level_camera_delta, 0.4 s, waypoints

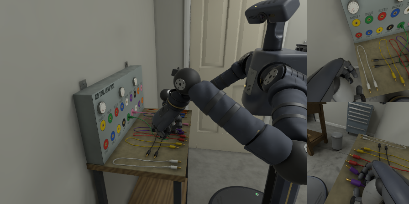R 113 512 890, 39 91 -14, -33 0 -94, 11, tips 17 28 106, 17 65 108, 6 43 74, -10 40 66, -21 39 60. L 43 329 575, 30 89 33, 95 -31 -3, 11, tips 17 -28 106, 18 -65 108, 7 -43 75, -10 -40 66, -22 -39 60. Base. Camera 1369, -2 35 94, 100 5 0

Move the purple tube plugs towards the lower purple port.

R500501500500500500492t500505500i501494500m500500500r500500500l500500500 L500500500500500500501t500501500i500499500r500500501l500500500
